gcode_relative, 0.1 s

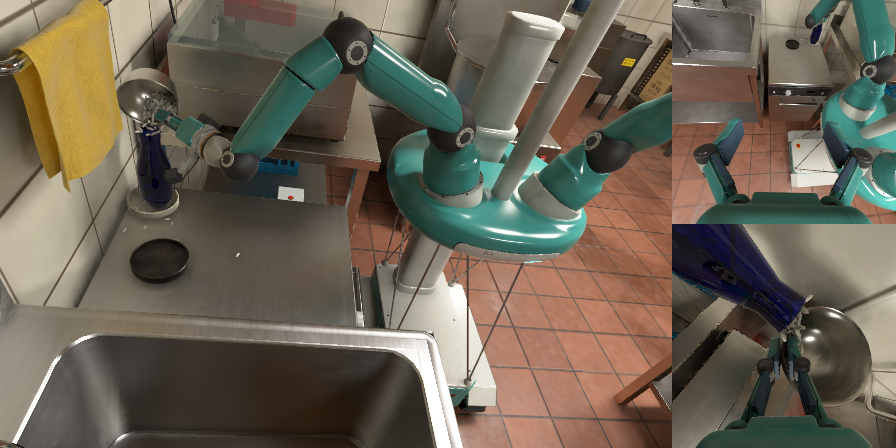R 74 -821 228, -67 -74 -7, 44 -48 76, 7. L 453 79 424, -11 -84 -54, -99 8 8, 96. Camera 898 -574 710, -74 15 -66, 4 98 17

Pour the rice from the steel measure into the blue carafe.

T1 G91 G1 X-0.3 Y1.1 Z0.2 A0.8 B-0.8 C-0.2 S0.0
